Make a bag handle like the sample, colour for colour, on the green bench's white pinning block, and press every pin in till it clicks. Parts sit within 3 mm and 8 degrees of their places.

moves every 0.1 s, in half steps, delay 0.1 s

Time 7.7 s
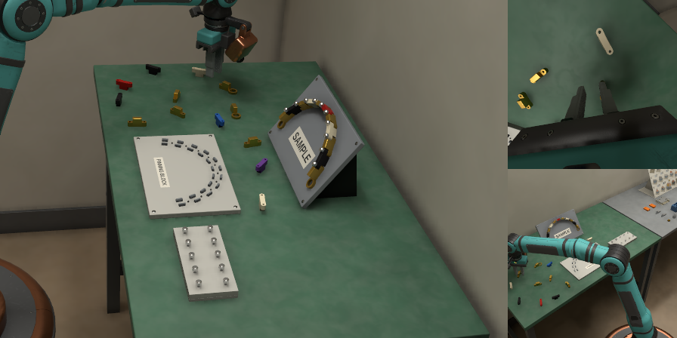C532 R497747747500600500555500584026

R540508499
R519510499
hold
hold
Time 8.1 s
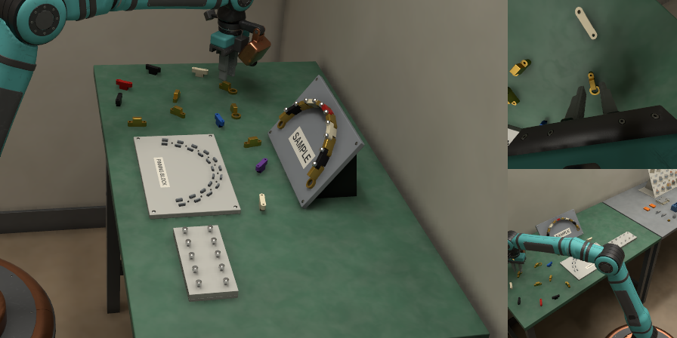C532 R504749747500600500557500582026

hold
hold
R501512497
R501526497
R501532497
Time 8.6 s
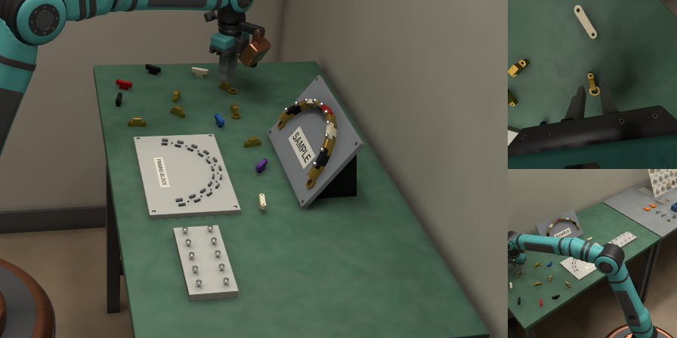C532 R505751747500600500557500582026

R499528498
R499516498
R499508498
hold
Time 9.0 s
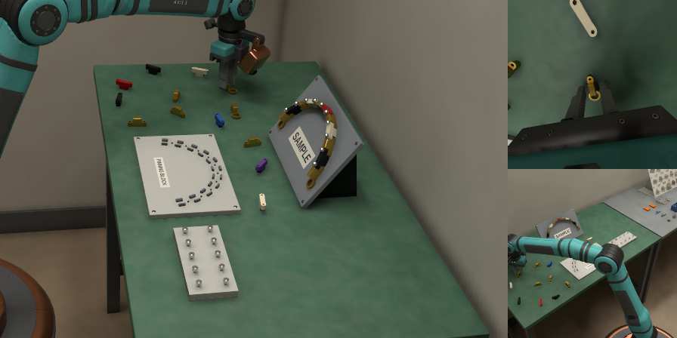C532 R505755747500600500557500582026

hold
R496498498500500500474
hold
hold
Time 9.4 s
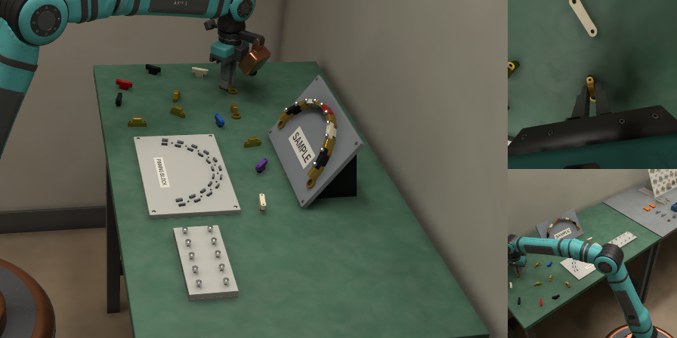C532 R505755747500600500557500582010

R499496498
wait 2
R499482498
R498466497500496500500
R495448493500484500500
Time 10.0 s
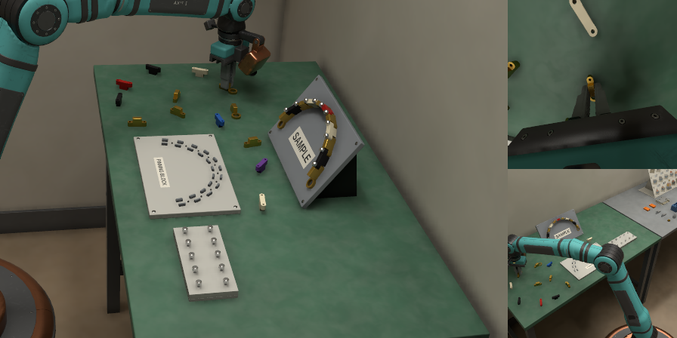C532 R505754747500600500557500582010

R493438486500468500500
R485440469500444500500
R478450450500424500500
R472462438502412499500
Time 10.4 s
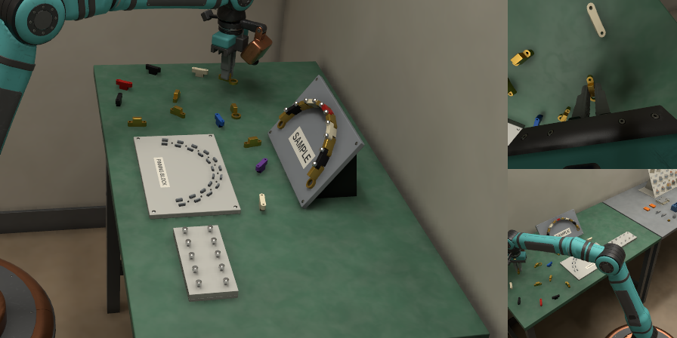C532 R504746744500600500539500592010

R468474433500408500500
R467482429500406500500
R467488428500404500500
R468490426500404500500
